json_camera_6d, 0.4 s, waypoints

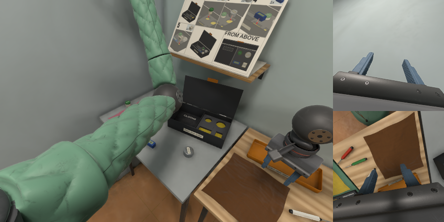R 343 192 487, 0 78 63, -57 -52 64, 59. L -307 -602 480, -86 -37 -35, 23 -89 39, 74. Base. Head 20 39. Camera 672, -1 -77 -63
{"right": {"position": [0.343, 0.192, 0.487], "rotation": [-0.824, 0.360, -0.437, -0.566, -0.519, 0.641], "gripper": 0.059}, "left": {"position": [-0.307, -0.602, 0.480], "rotation": [0.461, -0.254, -0.850, 0.225, -0.893, 0.390], "gripper": 0.074}, "base": [0.000, 0.000, 0.000], "head": [0.355, 0.679]}

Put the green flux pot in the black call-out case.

{"right": {"position": [0.343, 0.191, 0.486], "rotation": [-0.823, 0.365, -0.435, -0.568, -0.521, 0.637], "gripper": 0.059}, "left": {"position": [-0.240, -0.632, 0.572], "rotation": [0.707, -0.179, -0.684, 0.458, -0.621, 0.637], "gripper": 0.074}, "base": [0.000, 0.000, 0.000], "head": [0.356, 0.676]}
